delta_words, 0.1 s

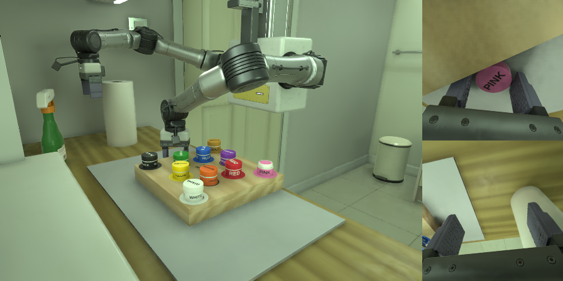R -422 128 992, 0 100 0, -59 0 81, 94. L -121 343 909, 0 100 0, -100 0 4, 57. Base. Camera 366, 0 29 96, 100 -1 0

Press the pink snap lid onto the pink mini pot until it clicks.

R right 0 L right 0 close 21
